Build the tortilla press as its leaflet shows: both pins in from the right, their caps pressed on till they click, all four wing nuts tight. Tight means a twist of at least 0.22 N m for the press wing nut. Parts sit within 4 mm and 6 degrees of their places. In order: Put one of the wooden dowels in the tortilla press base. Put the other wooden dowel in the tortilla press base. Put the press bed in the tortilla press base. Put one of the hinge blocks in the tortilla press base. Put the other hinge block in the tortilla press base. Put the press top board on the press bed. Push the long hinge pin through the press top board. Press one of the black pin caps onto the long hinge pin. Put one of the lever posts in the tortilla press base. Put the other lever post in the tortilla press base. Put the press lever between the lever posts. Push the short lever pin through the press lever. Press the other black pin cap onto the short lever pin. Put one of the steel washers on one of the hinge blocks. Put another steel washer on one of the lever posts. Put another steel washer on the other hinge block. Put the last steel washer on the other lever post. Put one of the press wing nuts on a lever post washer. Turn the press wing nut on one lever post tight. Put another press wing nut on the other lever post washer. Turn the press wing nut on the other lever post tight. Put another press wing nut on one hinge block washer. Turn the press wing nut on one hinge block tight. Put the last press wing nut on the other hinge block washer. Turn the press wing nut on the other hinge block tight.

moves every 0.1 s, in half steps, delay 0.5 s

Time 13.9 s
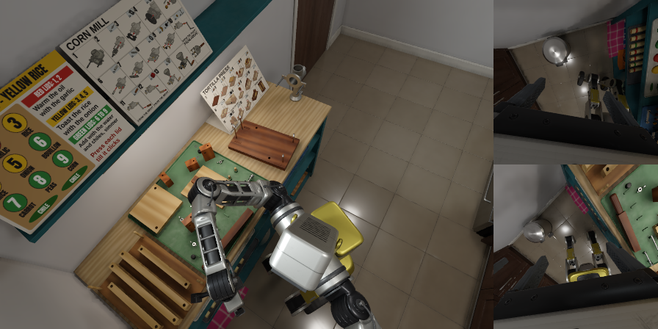C560 R460739271500600500451500587110e442697340 L507769203500600500451500587110e573736188

B500500495
B500500495
B500500495
B500500496
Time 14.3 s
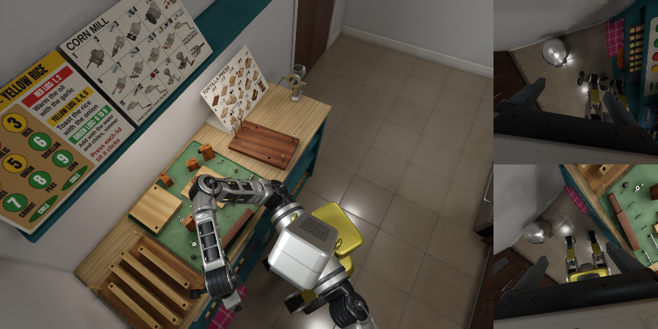C560 R459739273500600500453500589110e442697342 L504769204500600500453500588110e570736187

B500500497
B500500498
B500500498
hold
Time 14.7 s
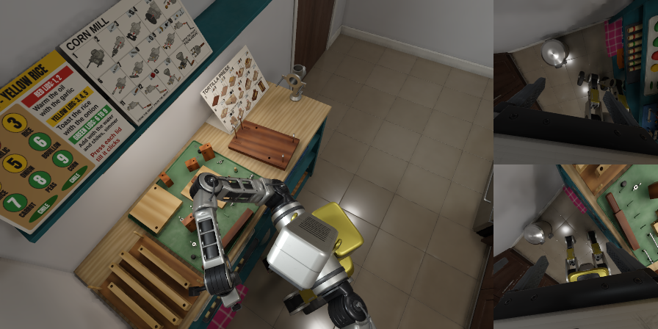C560 R458739274500600500455500589110e443697343 L502769205500600500455500589110e568736186

hold
B500500499
B500500497
B500500495
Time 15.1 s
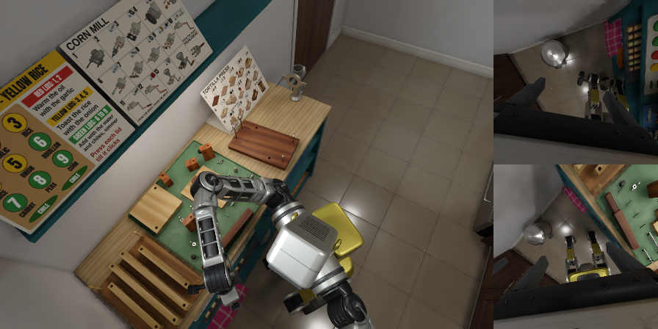C560 R458739275500600500456500590110e443697344 L501769205500600500456500590110e567736186

B500500494
B500500492
B500500490
B500500489
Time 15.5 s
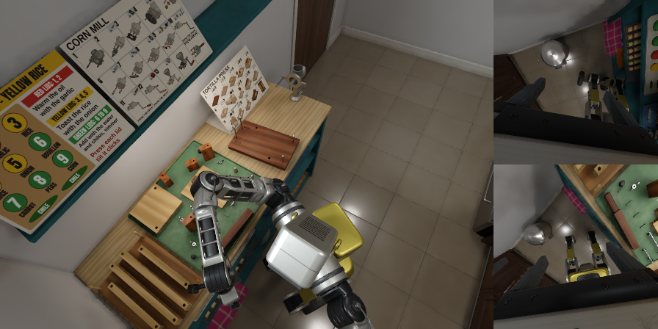C560 R458739275500600500456500590110e443697345 L501769205500600500456500590110e566736186

B500500488
B500500487
B500500485
B500500484
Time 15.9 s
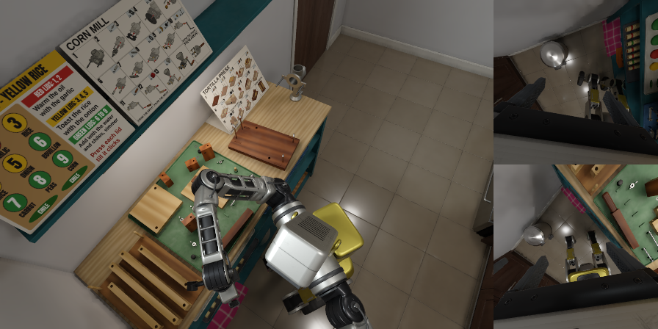C560 R457739276500600500458500591110e444697346 L499769206500600500458500591110e564736185

B500500484
B500500484
B500500483
B500500483
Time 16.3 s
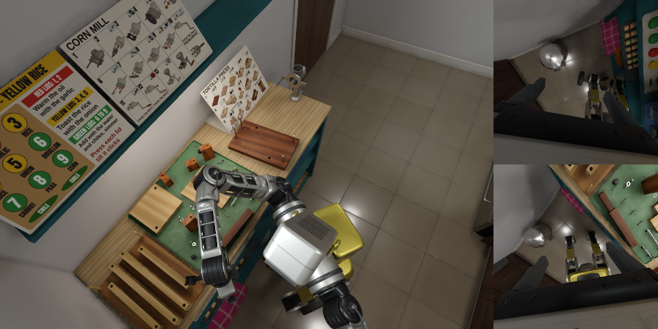C560 R455739280500600500462500593110e445697350 L494769207500600500462500593110e558736184

B500500483
B500500483
B500500484
B500500485
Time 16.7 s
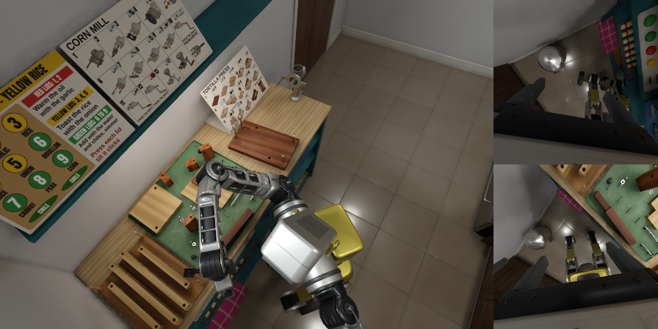C560 R454739284500600500467500594110e447697355 L488769210501600500467500594110e551736183

B500500485
B500500486
B500500487
B500500489
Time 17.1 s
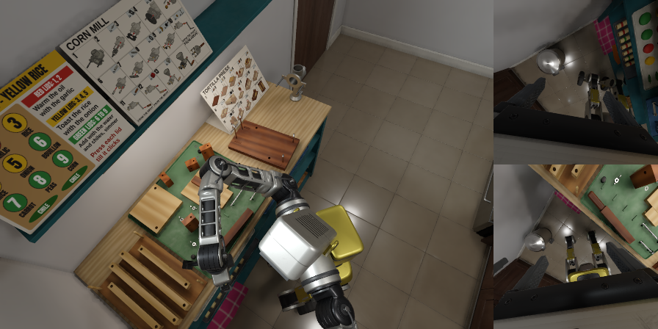C560 R452739288500600500472500596110e450697359 L483769212501600500472500596110e544736182

B500500490
B500500491
B500500493
B500500495
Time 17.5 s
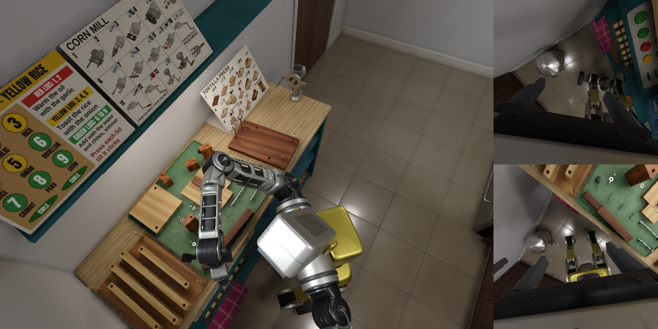C560 R452739292500600500476500597110e451697362 L479769214501600500476500597110e540736182

B500500496
hold
B500500496
B500500487
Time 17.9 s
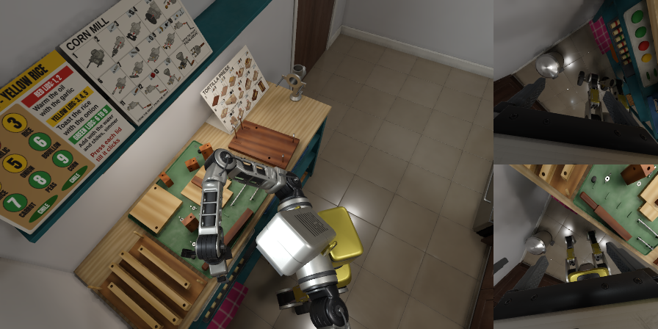C560 R451739294500600500479500598110e453697365 L476769216501600500479500598110e535736182

B500500474
R499500502 B500500461
L498500501 B500500450
R499500502 B500500442
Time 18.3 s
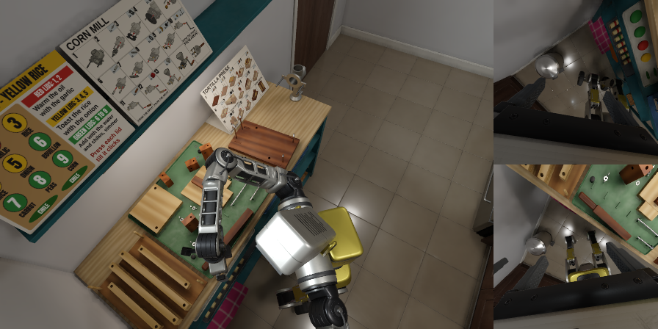C560 R451739295500600500480500598110e454697366 L475769217500600500480500598110e534736182

L499500502 B500500435
B500500429
B500500426
B500500427
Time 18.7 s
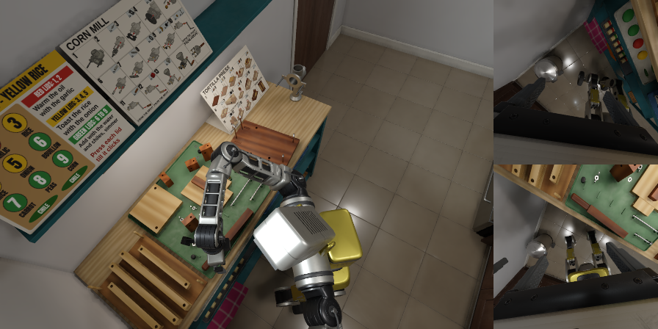C560 R449739303500600500489500599110e458697372 L466769222500600500489500599110e524736182

B500500429
B500500434
B500500441
B500500449
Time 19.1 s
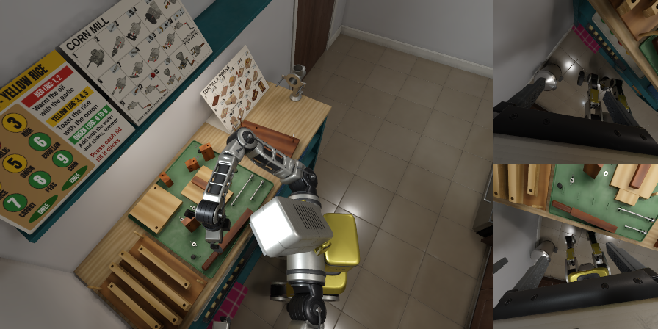C560 R449739323500600500513500599110e475697390 L447769241501600500513500599110e491736189

B500500459
B500500472
L501500498 B500500485
R499500498
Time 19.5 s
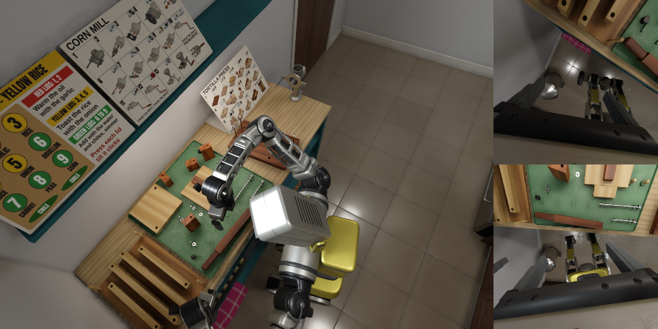C560 R453739341500600500533500595110e492697400 L434769261501600500533500595110e467736201

hold
hold
hold
R497522526504506501500
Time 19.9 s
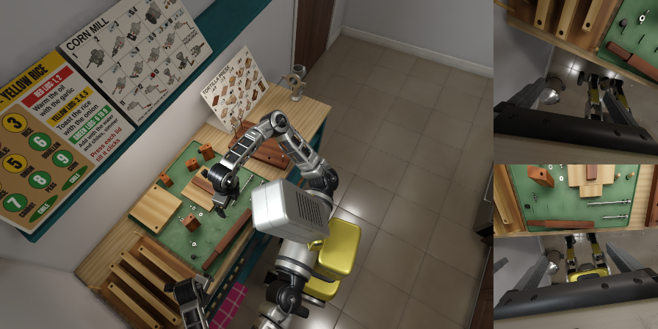C560 R456739348500600500541500591110e501697404 L430769270500600500541500591110e457736208

R495544555505514504500
R493560575507518504500
R491568583509522507500
R491570585510522507500e526522547
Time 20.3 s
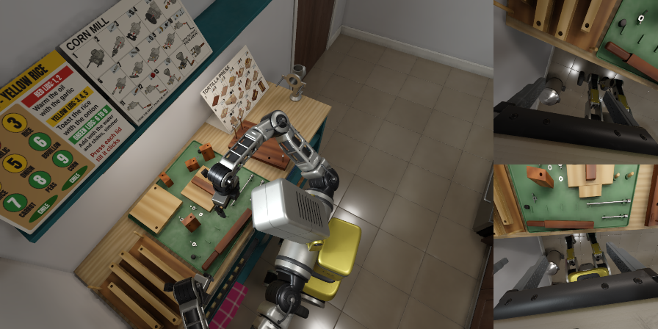C560 R456739348500600500541500591110e500697403 L430769270500600500541500591110e457736207

R492570585510522507500
R492568585509522507500
R490568587509522507460
R490570587510522509460
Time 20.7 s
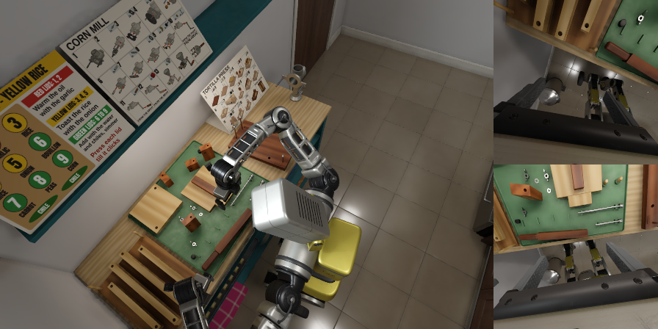C560 R455751363497600506553497585110e504702413 L430769270500600500541500591110e457736207

R492570585510522509460
R492568585508520508460e523530529
R491568585507520510464e522528525
R491568585507522510500
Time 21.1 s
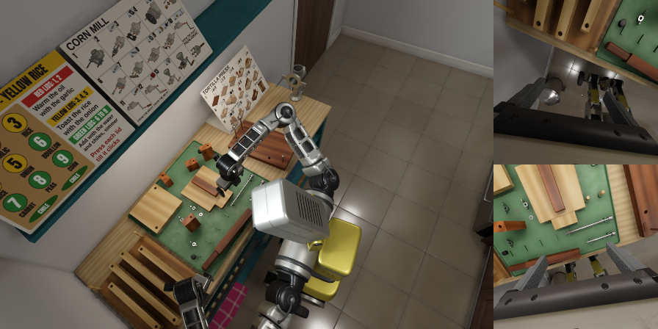C560 R453767382493599513567495574101e510708423 L430769270500600500541500591110e457736207

R492570587507522510500
R490570587509520511500
R492568581509520511500
R494560559506514508500
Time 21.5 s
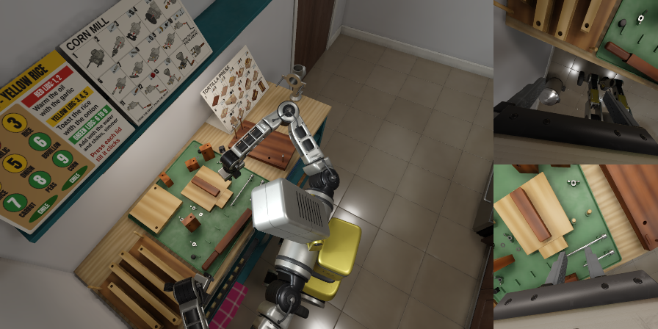C560 R451783401489597521579495562028e515715430 L430769270500600500541500591110e457736207

R497550532503508505500
R499528512
R499508502
hold
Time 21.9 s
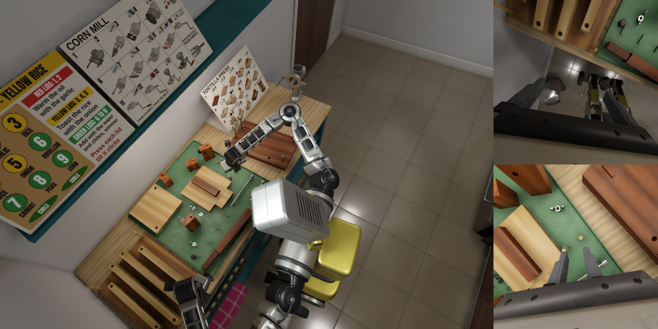C560 R449798420486595529588498548028e518724435 L430769270500600500541500591110e457736207

hold
hold
R502518501
R502534499499500502500
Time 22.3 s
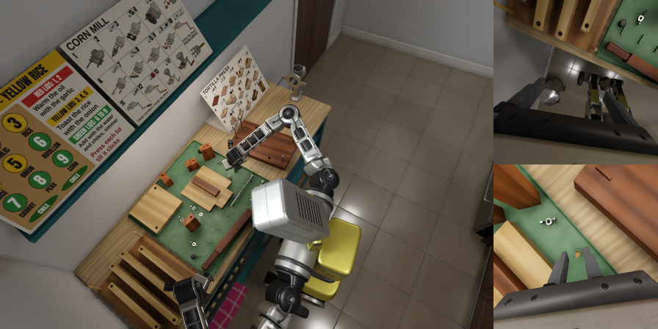C560 R449805424485594531590500545028e518728436 L430769270500600500541500591110e457736207

R502534499
R500522500
R500512500
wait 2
R500498500500500500472
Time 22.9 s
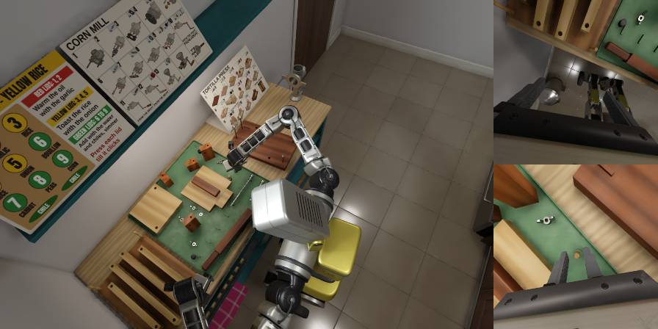C560 R449810424484594530590500544028e517730436 L430769270500600500541500591110e457736207

hold
hold
hold
R500496500
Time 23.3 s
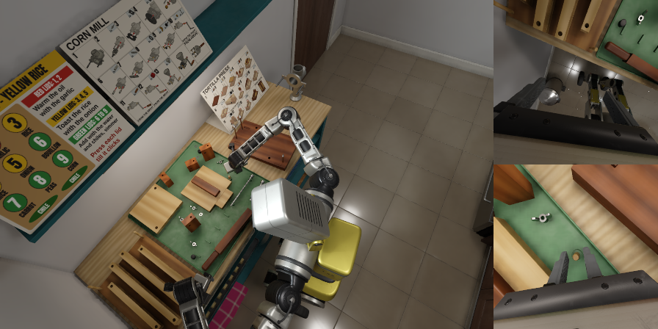C560 R449812424484594531590500545028e517731436 L430769270500600500541500591110e457736207

R502474501
R510452503500502500500
R542458514500512500500
R574476525500522500500
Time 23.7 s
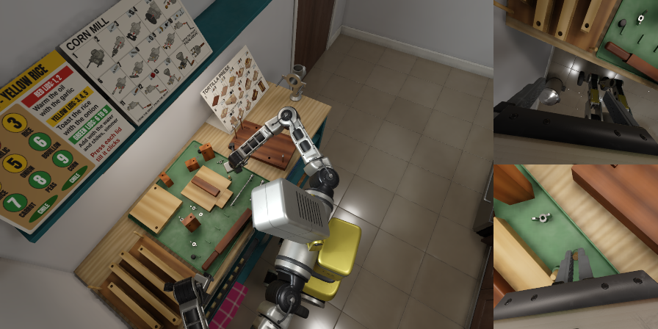C560 R449812424484594531590500545010e517731436 L430769270500600500541500591110e457736207

R589488529498524499500e584516526
R593492531499524498500e589528523
R593496531501526498500
R591494532501526498500
